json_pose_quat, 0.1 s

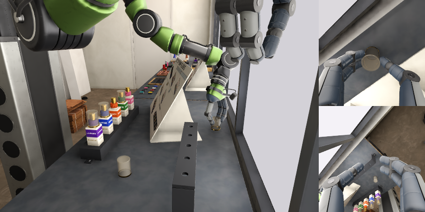R 549 -378 362, 0 0 -100, -64 -76 0, 33, tips 0 -26 145, 12 25 147, -12 25 146. L 555 192 42, 5 5 -100, -65 -76 -7, 28, tips 0 23 145, 12 -22 146, -12 -23 146. Base. Camera 484 -653 377, -18 93 -32, 98 18 -2
{"right": {"position": [0.549, -0.378, 0.362], "rotation": [0.002, -0.939, 0.343, 0.000], "gripper": 0.033, "thumb": [0.000, -0.026, 0.145], "index": [0.012, 0.025, 0.147], "middle": [-0.012, 0.025, 0.146]}, "left": {"position": [0.555, 0.192, 0.042], "rotation": [0.033, -0.938, 0.346, -0.014], "gripper": 0.028, "thumb": [0.000, 0.023, 0.145], "index": [0.012, -0.022, 0.146], "middle": [-0.012, -0.023, 0.146]}, "base": [0.000, 0.000, 0.000]}

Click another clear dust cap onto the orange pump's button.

{"right": {"gripper": 0.034}, "left": {"position": [0.554, 0.192, 0.040], "gripper": 0.012, "thumb": [0.000, 0.002, 0.136], "index": [0.012, -0.005, 0.141], "middle": [-0.012, -0.005, 0.140]}}
